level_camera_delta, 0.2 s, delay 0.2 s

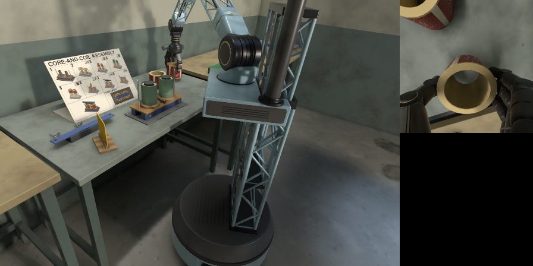R -143 521 1721, -1 100 0, -53 -1 84, 105, tips 0 -65 176, 30 56 179, 0 64 178, -30 56 179. Base. Camera 1394, 4 53 85, 100 -8 0

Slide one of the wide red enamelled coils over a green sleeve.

R499399440501501500485t500524499i500488500m500482500r500488499 B500500500
